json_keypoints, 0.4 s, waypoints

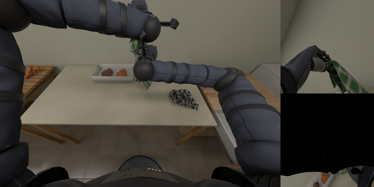R 607 -7 1250, 84 48 -24, 50 -87 0, 36, tips 15 22 124, 21 72 125, 4 72 125, -13 72 121, -28 74 109. L 684 7 1352, 80 18 -57, -56 -13 -82, 0, tips 21 -48 121, 23 -60 127, 5 -46 121, -13 -49 122, -28 -52 110. Base. Head 0 50. Camera 127 0 1473, 64 0 -77, 0 -100 0
{"right": {"points": [506.2, -65.1, 1279.6, 593.2, 17.0, 1250.3, 621.0, -31.1, 1250.6], "thumb": [15.2, 21.7, 124.1], "index": [21.3, 72.4, 124.9], "middle": [3.7, 72.0, 125.3], "ring": [-12.7, 72.3, 121.3], "little": [-27.7, 74.5, 109.2]}, "left": {"points": [588.1, -15.2, 1420.9, 678.3, 5.3, 1343.8, 689.5, 7.9, 1360.2], "thumb": [21.4, -48.1, 120.9], "index": [22.7, -60.0, 126.6], "middle": [4.8, -46.3, 121.2], "ring": [-12.7, -49.4, 121.9], "little": [-27.8, -51.5, 109.6]}, "base": [0.0, 0.0, 0.000], "head": [-0.001, 0.875]}

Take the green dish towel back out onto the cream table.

{"right": {"points": [505.1, -65.2, 1232.9, 593.6, 17.3, 1210.1, 621.2, -30.8, 1210.3], "thumb": [15.2, 21.7, 124.2], "index": [21.3, 72.3, 124.9], "little": [-27.9, 74.4, 108.8]}, "left": {"points": [587.9, -15.0, 1421.1, 678.1, 5.5, 1344.1, 689.3, 8.0, 1360.5], "thumb": [20.2, -75.8, 103.5], "index": [19.3, -34.2, 115.1], "middle": [4.7, -44.8, 120.0], "little": [-27.7, -52.4, 109.6]}}
